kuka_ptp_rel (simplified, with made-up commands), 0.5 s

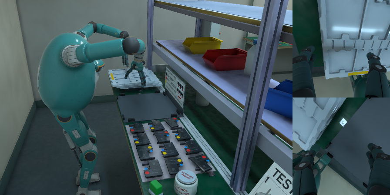R joints 106 56 -91 111 109 -68 117, 393 -81 123, -12 15 -98, 69 -70 -19, 126, tips 0 -76 145, 12 74 146, -12 74 147. L joints 72 92 -63 116 -77 74 -50, 399 322 122, 2 -18 -98, 0 -98 18, 126, tips 0 75 145, 12 -74 146, -12 -74 146. Torso joints 474. Base. Camera 89 -1652 709, 22 89 -40, 97 -23 1

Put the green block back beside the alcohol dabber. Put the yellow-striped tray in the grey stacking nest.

R: PTP_REL {A1 2.44, A2 -10.08, A3 -0.40, A4 -7.13, A5 -1.68, A6 3.26, A7 23.72}
L: PTP_REL {A1 0.01, A2 0.03, A3 0.00, A4 0.05, A5 0.00, A6 -0.01, A7 0.03}
